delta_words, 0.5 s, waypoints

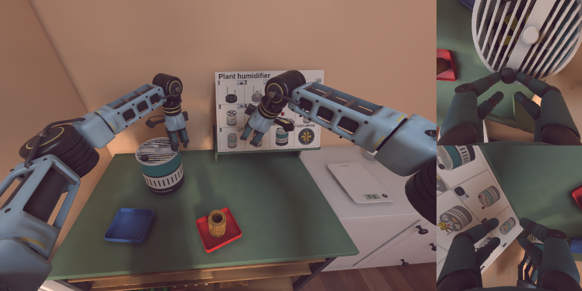R 109 338 484, -20 88 44, -39 34 -86, 32, tips 19 -24 131, 19 24 131, -19 24 131, -19 -24 131. L -151 407 516, 1 100 0, -48 0 87, 23, tips 19 18 131, 19 -21 132, -19 -17 131, -19 17 131. Base. Head 16 39. Camera 1424, 0 63 78, 100 0 0

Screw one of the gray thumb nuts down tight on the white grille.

R right 0i500500500m500499500r500500500 L right 3 down 1 near 8 cw 24 close 19t500483493i500528488m500523489r500477489 B500500500
